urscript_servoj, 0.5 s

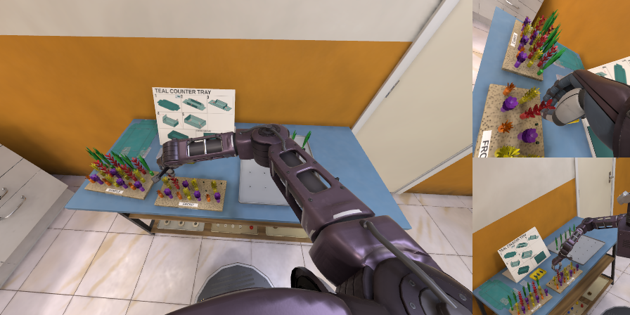R joints 78 3 -99 80 51 -52 52, 516 164 138, 0 0 -100, 77 64 0, 10, tips 12 27 104, 20 50 105, 5 50 105, -8 36 47, -18 35 42. Torso joints 730. Base. Head -12 50. Camera 127 -16 647, 63 -13 -77, -20 -98 0
servoj([1.3680, 0.0574, -1.7344, 1.4045, 0.8876, -0.9086, 0.9130])
rq_move(222)
set_thumb([0.012, 0.027, 0.104])
set_index([0.020, 0.050, 0.105])
set_middle([0.005, 0.050, 0.105])
set_ring([-0.008, 0.036, 0.047])
set_little([-0.018, 0.035, 0.042])
set_torso([0.730])
set_base([0.000, 0.000, 0.0000])
set_head([-0.2029, 0.8720])

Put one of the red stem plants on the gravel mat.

servoj([1.3466, 0.0502, -1.7408, 1.3740, 0.8753, -0.8877, 0.9024])
rq_move(255)
set_thumb([0.012, 0.039, 0.100])
set_index([0.019, 0.044, 0.103])
set_middle([0.005, 0.045, 0.103])
set_ring([-0.008, 0.036, 0.046])
